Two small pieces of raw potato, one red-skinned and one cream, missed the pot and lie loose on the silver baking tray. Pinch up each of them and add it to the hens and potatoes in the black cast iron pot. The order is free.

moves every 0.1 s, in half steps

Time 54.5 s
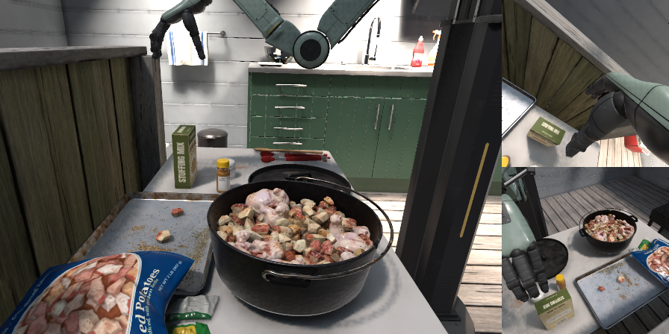C520 R448509513500600500400500502115t519487648i527625649m505626650r484626645e545504502

hold
Rm500498500
Ri497500500m500477498r500488501
Ri495500500m501448482r500451492
Ri493500499m502437455r502430465
Rm502456450r503442438
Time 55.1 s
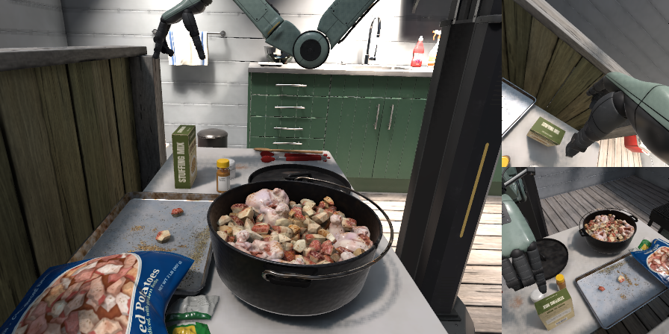C520 R448509513500600500400500502091t519487648i522623649m506571628r483574634e545504502

Rm502482466r503475446
Rr501496472
Rm500498492r500500492
Ri500501500m500499495
R502504496500502500500t500503501i500497500
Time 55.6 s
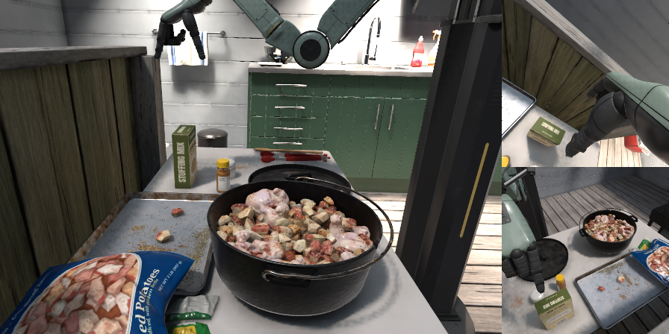C520 R448509513500600500400500502080t520487647i520621650m508552591r487548580e545504502

R502508490500506500500t500507501i500493500m500500499
R506516481498514499500t500510501i500491500
R509528471496522500500t500511500i500491500
R510536463493526501500t500510500i500490500
R512538459490528502500t500510500i500490500
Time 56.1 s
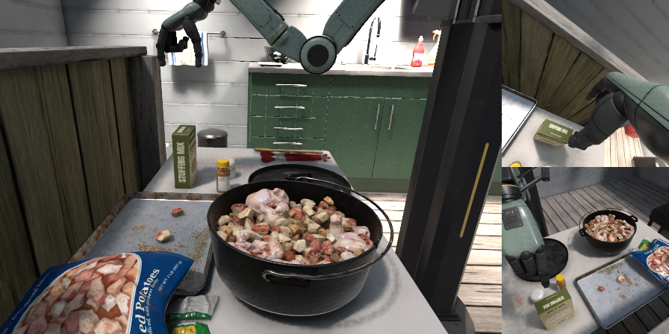C520 R450515506500600497401500517059t520501649i520607650m508552590r487548580e550508497

R514540460488530503500t500510500i500490500
R514542460488530503500t500511500i500490500
R514540458489530506500t500511500i500489500
R514540458489530506500t500510500i500495500
R514540458489530506500t500503500i499500500
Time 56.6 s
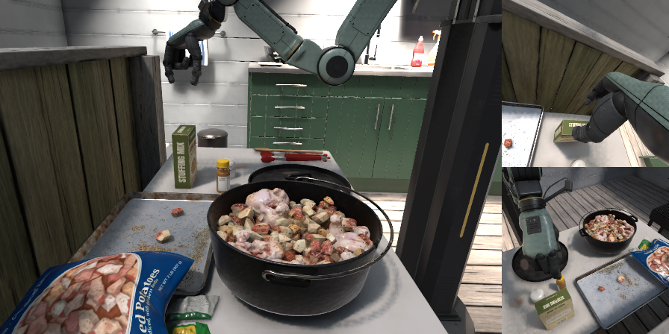C520 R453526495493599486411500545035t520518649i520592650m508552590r487548580e560514490

R514540458488530508500t500507499i500490499m500500498r500500498
R514542458488530508500t500499500i500498500m500501500r500501500
R514542458490530508500t500502500i500499500
R514542458490530508500t500501500m500500501r500500501
R517542457491530509500
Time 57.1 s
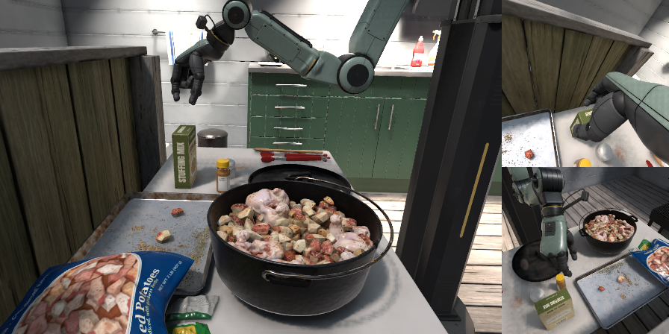C520 R457537483480596479427500569031t520521649i520590650m508553589r487549580e571519485

R516548455492530507500
R516554450496530505500
R516564446499530502500
R517574442499530502500
R517582444500526500500
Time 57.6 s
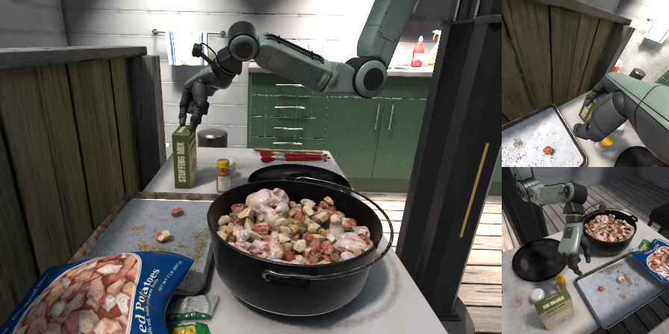C520 R461554469470594483451500587030t520522648i520590650m508552590r487548580e577520479

R515586448500520500500
R512588453498514499500
R511590461
R510580469500502500500
R510568474
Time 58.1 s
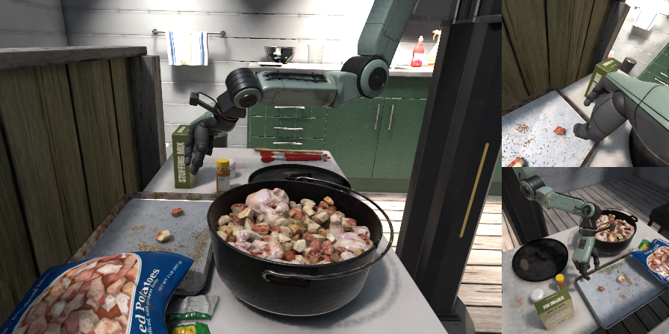C520 R464578457469594487461499592030t520522648i520590650m508552590r487548580e576519474

R506548481
R503530488
R502514496
hold
hold
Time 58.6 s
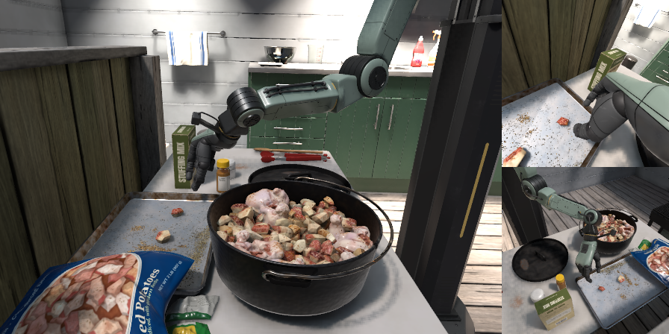C520 R465586454468594487461500592030t520522648i520590650m508552590r487548580e575519473

hold
R500500500
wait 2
R498500499
R495508498498498499500
R489518495498496499500t500507499i501493499m500500499r500500499
R478534490500494500500t500501500i500499500m500501500r500500499
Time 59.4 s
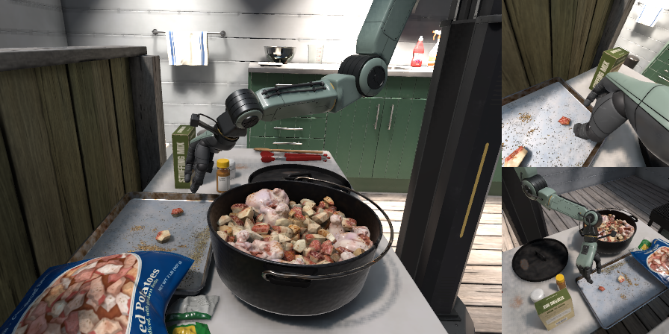C520 R464588453469594486459500591027t520524648i520588650m508552589r487548580e573518472

R469550486500492500500t500503500i500497500m500501500
R469556486500492500500t501510499i501490499m500500498r500500498
R473554488499494502500t500500501i500499500m500500501r500500501
R480546491499496502500i499503501
R490536493i499506501
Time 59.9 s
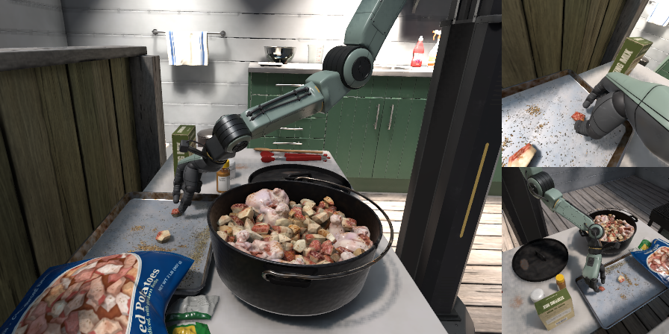C520 R457601450469594484454500589020t520529648i520583650m508553589r487548579e562512467

R497528497
R501520498
R500510500
Rt500499500
hold
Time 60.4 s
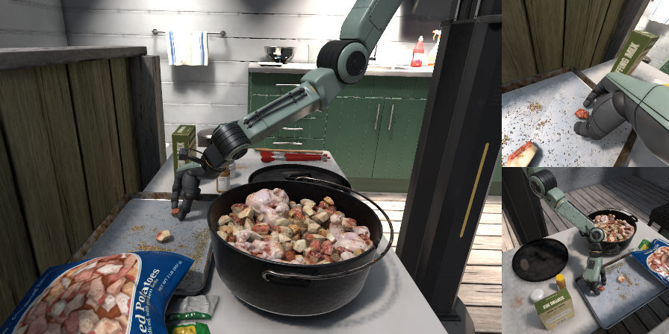C520 R456605449469594483454501589025t520525649i520587650m508553590r487548580e558510465

R502510501
hold
Ri499501500
Rt499501500i499499500
Rt500505500i500495500
hold
Rt500506500i501493500
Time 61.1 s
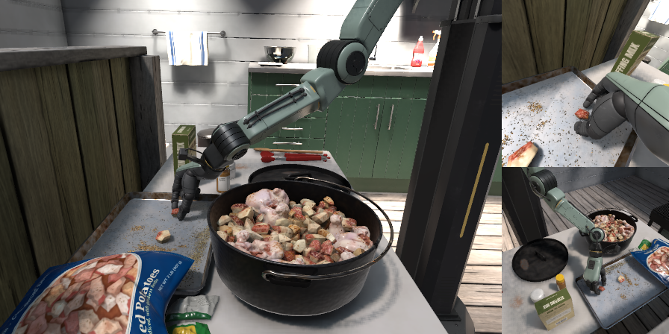C520 R456605449469594483454501589022t520527649i520584650m508553590r487548580e558510465

R504510502501500498500t500506500i501493500
Ri501493500
Rt500506500i501493500
Rt499507499i500493499
Rt499507499i500493499
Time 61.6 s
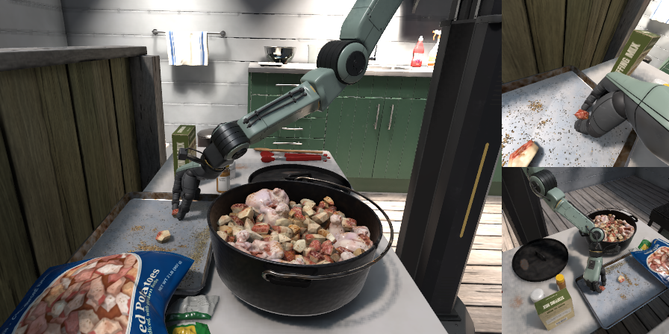C520 R456605449470594483454501589013t520531649i521573650m508553590r487548580e558510466

Rt499508499i500494500
hold
Ri501497499m500500499r500500499
Rt500512497i501492497m500499496r500500497
Rt500518495i502487494r500500496
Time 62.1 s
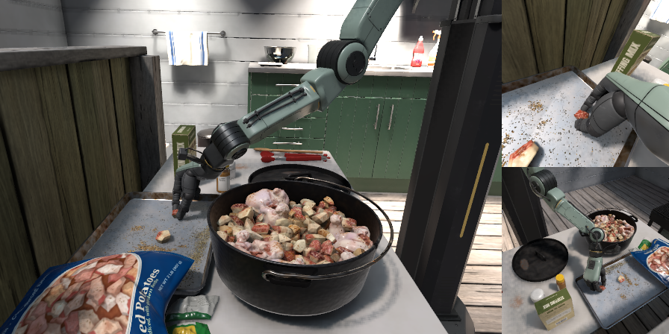C520 R456606449470594483454501589010t521532649i521570650m508552587r487548578e558510466

Ri502488495m500500496r500500496
Rt500519495i502486495m500500496r500500497
Rm500500496r500500497
Ri502487496m500500496r500500497
Rm500500496r500501497
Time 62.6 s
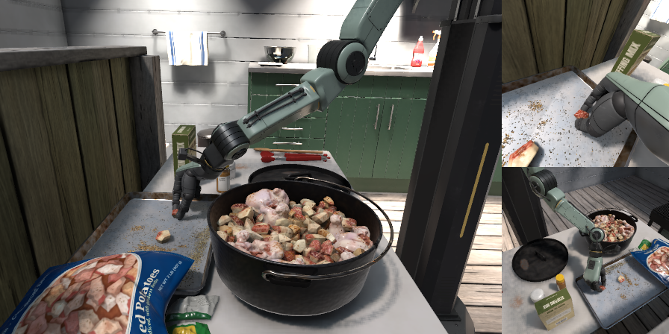C520 R456606449470594483454501589009t521533649i522569650m508553581r487549572e558510465

Rt500517496i502488496m500500496r500501497
R503502503t500515497i502490497m500500496r500501497
R503492503t499513497i501491498m500501497r500501497
R501474503t499512497i501492497m500501498r500501498
R500452500t501507498i501494498m500501499r500502499
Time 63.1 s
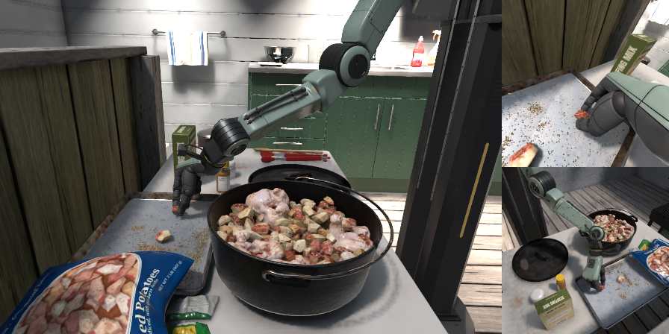C520 R456602450470594484454501589009t519534649i521570650m508554576r487551568e560512467

R507434494t502506499i501495499m500500501r500501501
R511424490i501495499m500500502r500500502
R516420483t501507499i501493498
R523418478
R525424478t501508498i501492497
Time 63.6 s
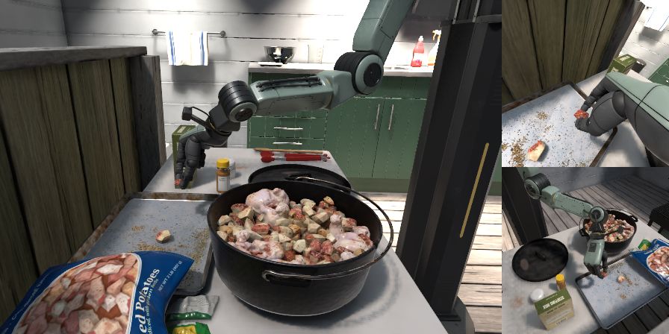C520 R460580445470594484454500589009t520534649i522570650m508554578r487551570e570517470

R521438483i501493498r500500499
R513456486m500500499
R509472491
R504486495
Rt500505499i500495499m500500501r500500501
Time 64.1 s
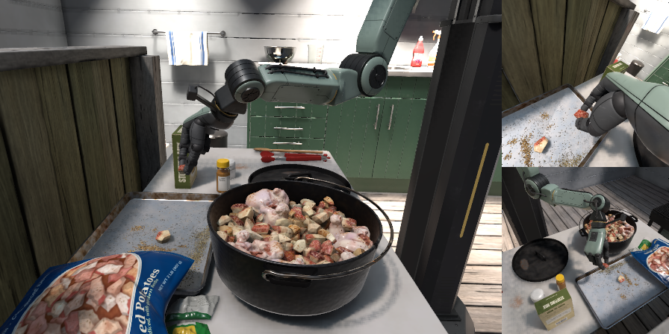C520 R463571443470594484454500589009t520534649i522571650m508554577r487551569e573518470

Ri500496499m500499503r500499502
Ri501495498r500499503
Rt501504499m500500503
R502496496500498500500m500500502
R507490490502496501500
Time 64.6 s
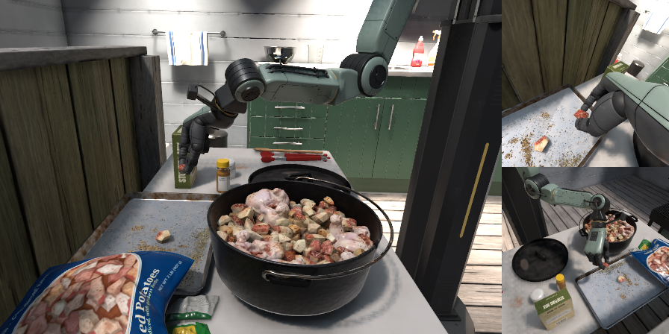C520 R463571442470594484453501588009t520534649i522570650m508553581r487550572e573518470

R515480481502494501500
R523470469500490500500
R535466452500482500500
R546466437500476500500
R551474426502474496500
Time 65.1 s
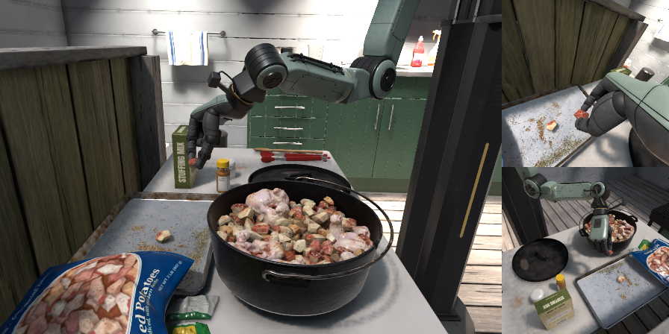C520 R472563432472594481442499581009t521533649i522570650m508553582r487550572e579519470

R552486423505472494500t500507499
R553498421506470492500i501495499m500500499
R553500421507470490500t501508498i501494498m500500498r500500499
R553498421509470491500i500493498m500500497r500501498
R553500421510470492500
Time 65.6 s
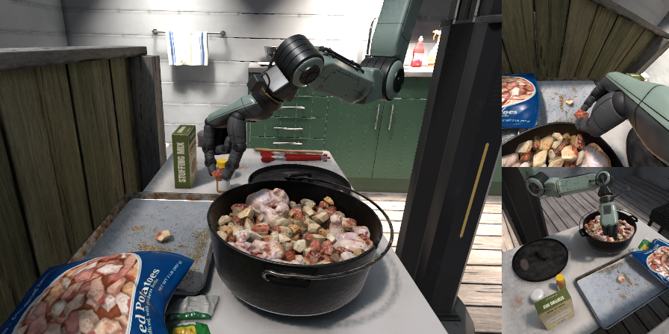C520 R488561408485597482420499560008t521534649i521571650m508553579r487551571e583519465

R552508425510472492500t501506499i501495499
R547518429508474493500i501495499
R540532441505480494500i501494499
R528546458503486497500m500500501r500499501
R519552473501492498500
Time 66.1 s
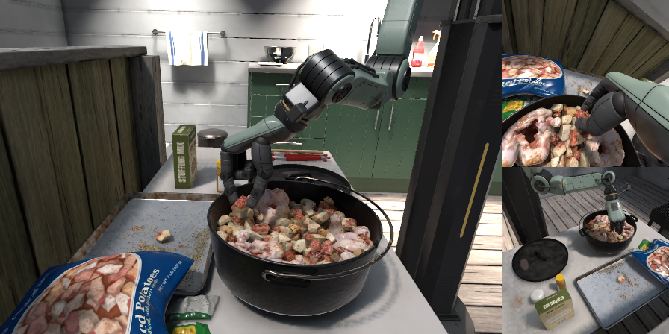C520 R500570392493599487410499544009t521534649i522571651m508553579r487550571e584518460

R512552483t501507498i501493497
R507542490m500501499r500501499
R504528495i501494498
R503514499t500504500i500497500r500500499
Rt500500501i500500501m500499501r500499501
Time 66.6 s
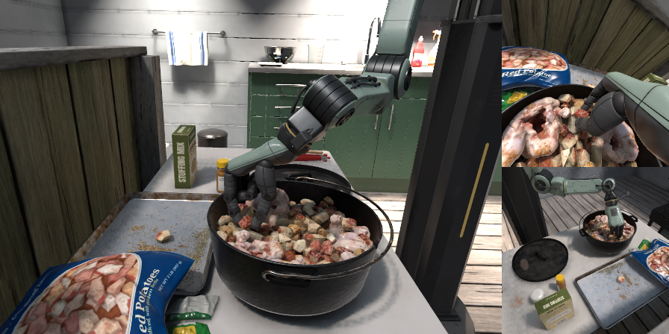C520 R501578390493599486410500543009t521534649i521571650m508554578r487551570e584518459

R500502500t500499500i500501500
Rt500498500
Ri500501500
Rt500498500i500502500
Rt500495500i499506500m500500501r500500501
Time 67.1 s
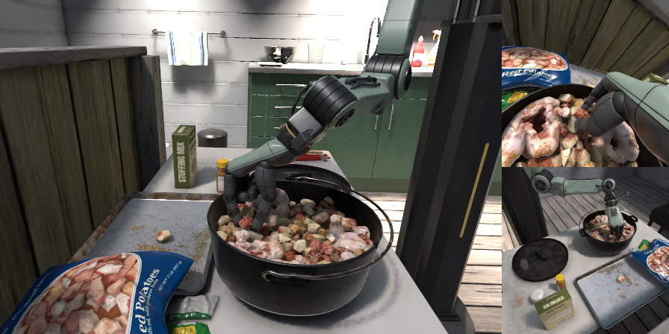C520 R501578390493599486410500543012t521531649i522573650m508553580r487550571e584518459

Ri498509500m500499504r500499504
Rt499498500m500498505r500499506
Rt499501500m500498505r500499506
Rt499503499m500500503
Rm500500503r500500502
hold
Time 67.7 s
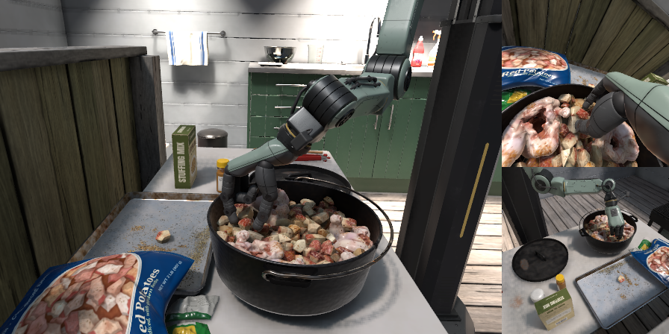C520 R501578390493599486410500543016t520531648i520581651m509551587r487549579e584518459

Rm499501502r500500501
hold
Rm500501501
Rm500501502
R500494500t500497500i500503499
R499484502t500493500i500506499m500501501
R497468503t500491500i500508499
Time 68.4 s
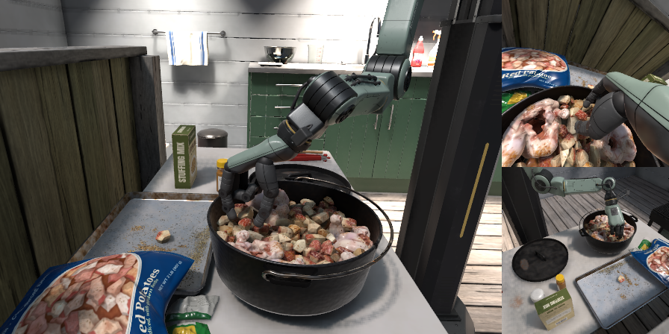C520 R501577390493599486410500543021t520528648i520584650m508552590r487549579e584518459

R491450505i499506500
R479440512503494497500
R461438524508486497500
R446452533511480496500
R440476536511474496500
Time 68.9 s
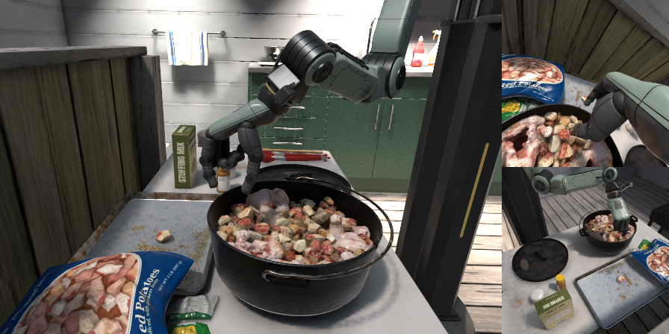C520 R491562396497600491405500532030t520522648i519590650m508553590r487549579e580517459

R438494540512472497500
R438498540512470497500
R436500539510470498500
R435500543506470501500
R431506546504470502500
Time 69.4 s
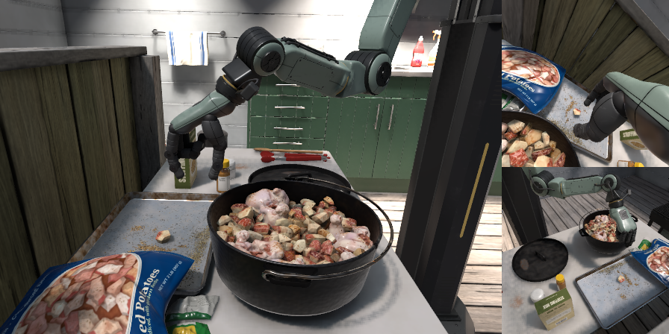C520 R474561408501600501400501504030t520522648i519590650m508553590r487549579e572516462

R428514547501470503500
R430530547499472502500
R436550545497476501500
R446568537497484501500
R456578529499492502500
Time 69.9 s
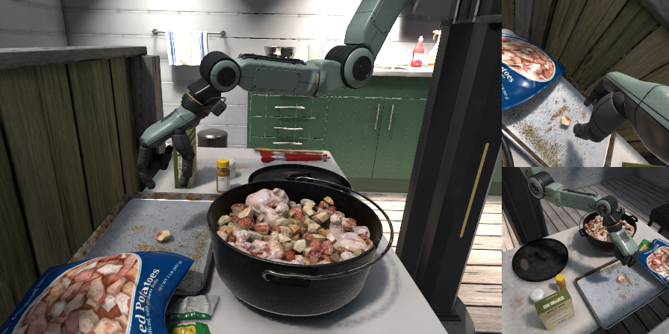C520 R456574419501600501402501482031t520522648i519590650m508553590r487549579e563513467

R471574520
R481562513
R487548509499500502500
R493530506
R499516502
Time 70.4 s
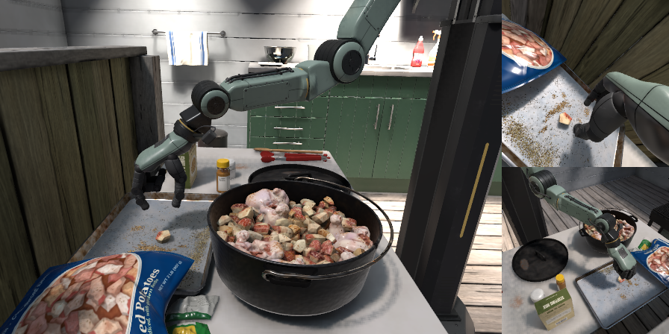C520 R451588423501600501402501481031t520522648i519590650m508553590r487549579e556510467

R500506500
hold
hold
hold
R502506496t500499500i500501500
R501516492499500502500
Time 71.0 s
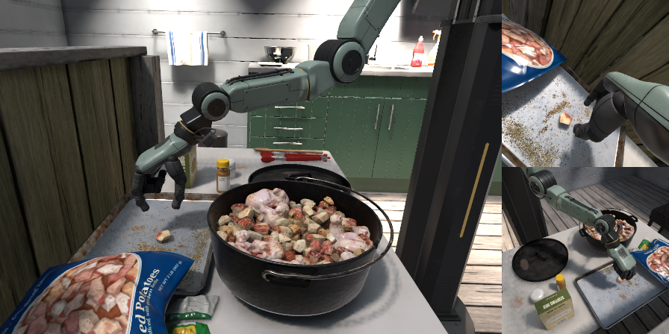C520 R451588423500600500402500481031t520522648i519590650m508553590r487549579e556509466

R502532486
R502546481
R502552486
R501552492
R502542496
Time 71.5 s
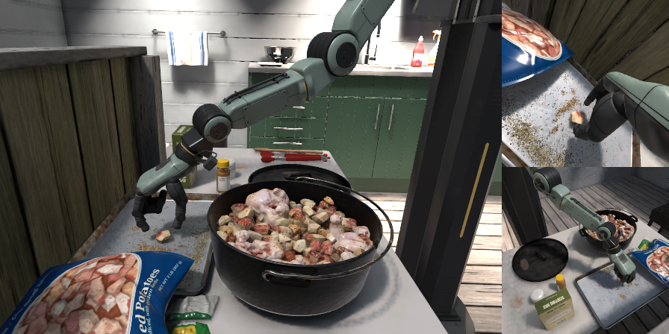C520 R452601419500600500402500481032t519521648i519591650m508553590r487549579e550505462

R500530500
R500522500
R502516501
hold
hold
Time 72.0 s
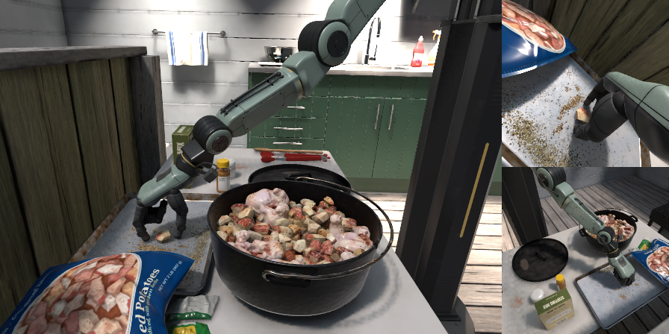C520 R452606418499600500402499481032t519520648i519591650m508553590r487549579e545500459

R502506501
Rt500503500i500497500
Rt500505500i500496500
Ri500496500
Ri500495500
Rt500504500i500495500
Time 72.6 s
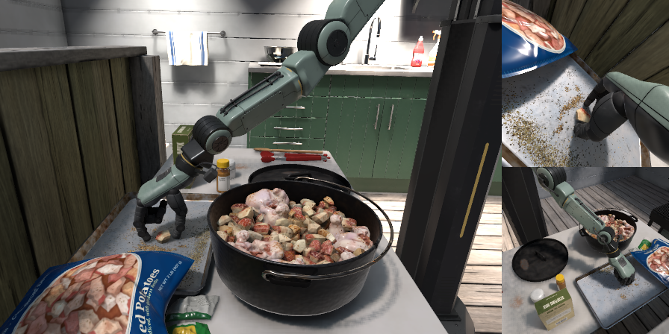C520 R452606418499600500402499481028t519523648i519588650m508553590r487549579e544499459

Rt501504500
Rt501504500i501495500
Rt501504500i501495500
Rt500505500i500495500
Ri500495500
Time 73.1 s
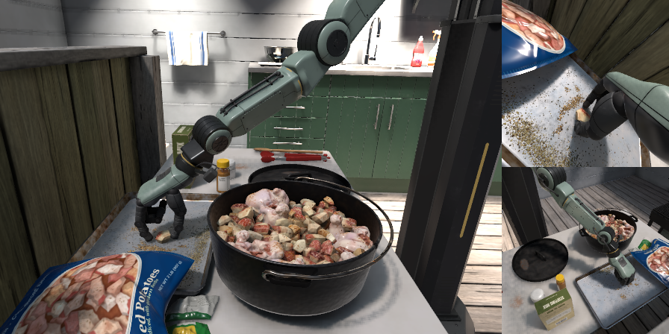C520 R452605418499600500402499481022t519526649i520583650m508553590r487549579e544499459

Rt500505500i500494500
Rt500505500i501494500
Rt500505500i501493500
Rt500505500i501492500
Rt500505500i501492499
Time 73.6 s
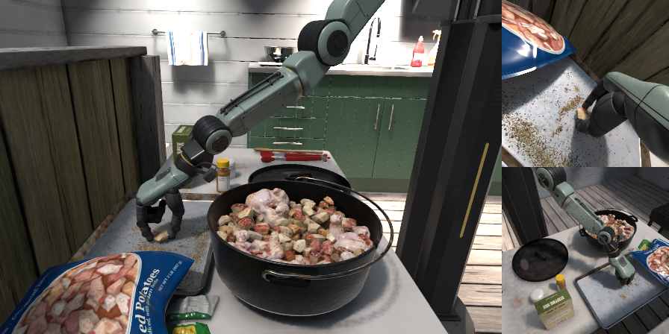C520 R451605418498600500402498481014t519532649i520578651m508553590r487549579e544499459

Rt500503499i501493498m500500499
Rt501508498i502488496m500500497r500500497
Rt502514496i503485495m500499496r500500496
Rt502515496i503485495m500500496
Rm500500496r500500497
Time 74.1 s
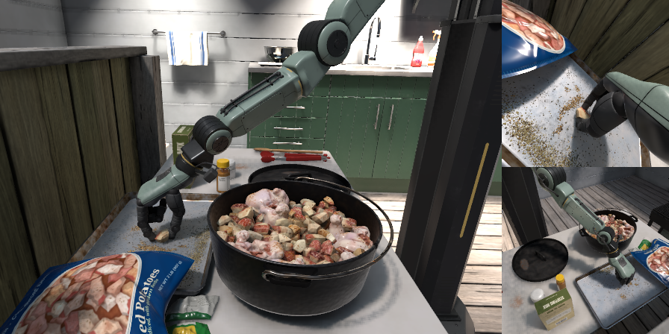C520 R452606418499600500402499481010t519534648i522574650m508553585r487549576e544499459

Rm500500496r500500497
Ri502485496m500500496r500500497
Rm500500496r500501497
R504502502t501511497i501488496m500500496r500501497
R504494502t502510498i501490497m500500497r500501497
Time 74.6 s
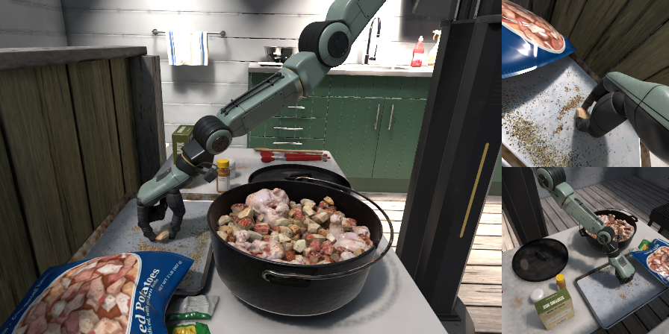C520 R452605418499600500402499481011t519534648i521574650m508553579r487550571e545500459

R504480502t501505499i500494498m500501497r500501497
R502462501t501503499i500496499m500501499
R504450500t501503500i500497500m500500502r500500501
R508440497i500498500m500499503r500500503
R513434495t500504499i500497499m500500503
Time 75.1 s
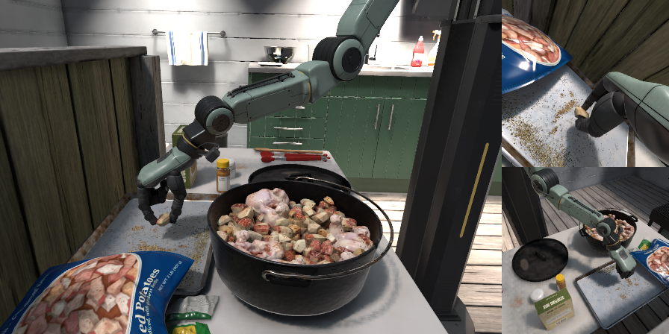C520 R453593418499600500402499481010t520534649i521574650m508553579r487550571e555508464

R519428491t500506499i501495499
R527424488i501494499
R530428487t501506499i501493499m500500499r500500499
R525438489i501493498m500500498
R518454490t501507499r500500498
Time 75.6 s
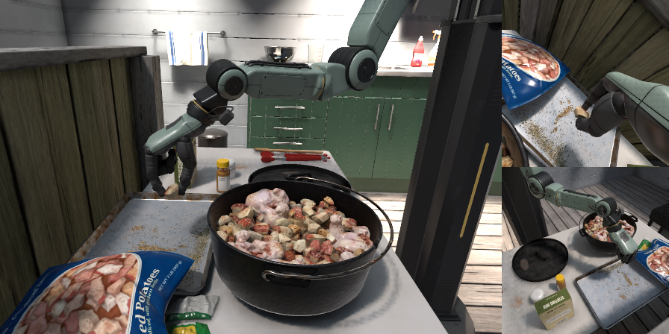C520 R460574415499600500402499481009t520535649i521573650m508553579r487550570e565514466

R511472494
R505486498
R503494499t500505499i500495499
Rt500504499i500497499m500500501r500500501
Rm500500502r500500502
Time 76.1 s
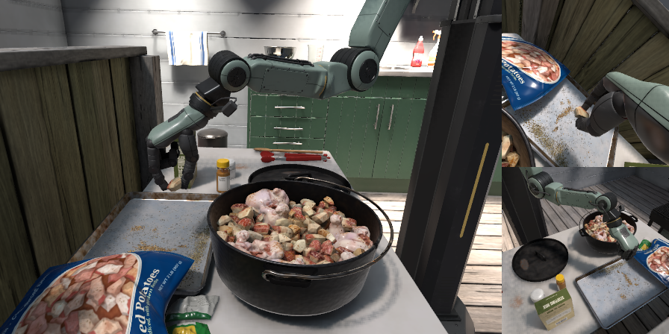C520 R461571415499600500402499481010t520535649i521574650m509553579r487550570e566514467

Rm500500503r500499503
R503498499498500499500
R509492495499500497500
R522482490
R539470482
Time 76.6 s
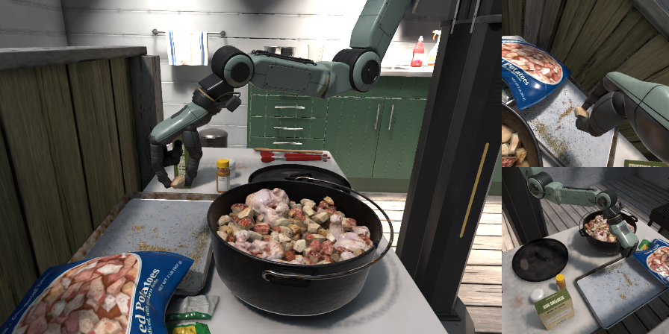C520 R464569414500600500402500481010t520535649i521574650m509553581r487549572e567515467

R556464473
R571464464
R584476459i501495499
R590488455t501505499i501494499
R591498453t501506499m500500499r500501499
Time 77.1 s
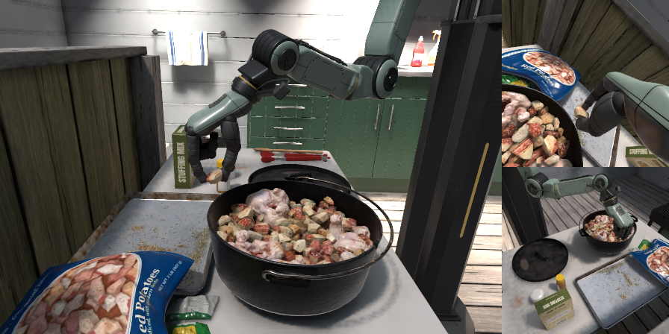C520 R486561402500600500402500481010t520535649i521574650m509553581r487549572e579519467

R591500453t501507498i501493498m500500498r500501498
R590506455m500500497
R584516459r500500498
R570532466
R551544475
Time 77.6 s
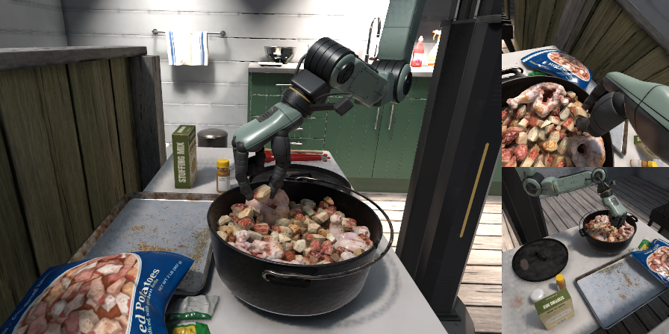C520 R508566392500600500402500481009t520535648i521573650m509553578r487550569e589521469

R536554483
R520554489
R511546494t500506499i500495499
R508532497i500494499
R505516498t500503499i500497499
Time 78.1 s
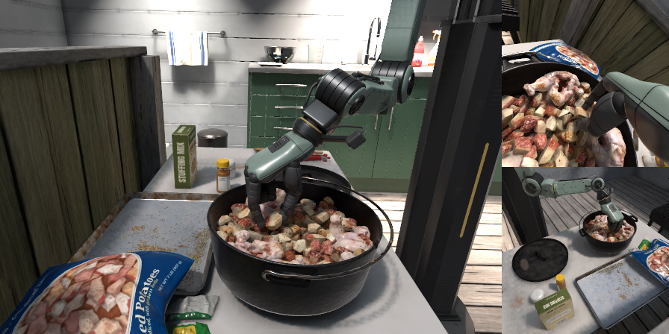C520 R513578389501600500402501481009t520535648i521574651m509553578r487550569e592522469

Rt501500500i500499500
R500502500t500499500i500500499
Ri500501500
Rt500499500
Ri500501500
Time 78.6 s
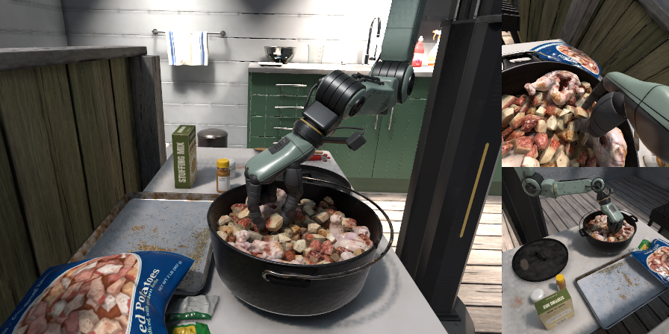C520 R513578389501600500402501481012t520533649i521575650m509553578r487550569e592522470

Rt501495500i500504500
Rt501495500
hold
Rt499500500i499503500m500500502r500499504
Rt499502500m500500505r500499507
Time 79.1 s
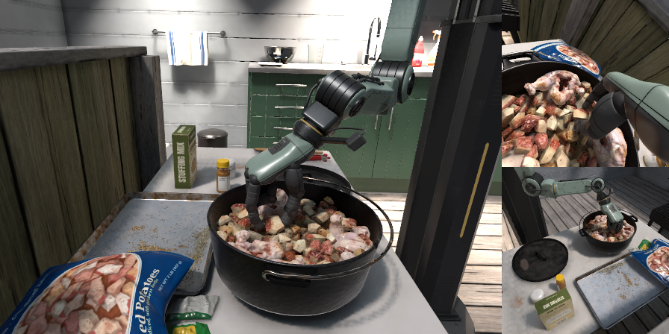C520 R513578389501600500402501481019t520529649i520580650m509553580r487549572e592522470

Rr500499507
Rt500502500r500499505
Rm499500503r500499503
Rr500500502
R500496500t500498500i500502499m500500503
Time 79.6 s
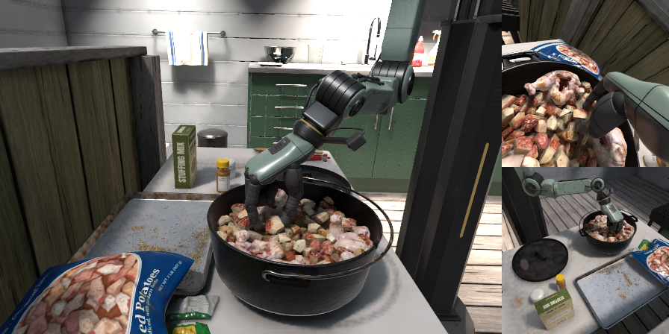C520 R513578389501600500402501481017t520531649i520582650m508553585r487548579e592522470

R500486500t500494500i500506499m500500503r500500501
R500470500t499491500i499509500
R500448500t500490500i499510500m500500502
R500426500t500489500i499510500m500500502
R500408500t500491500i500508500
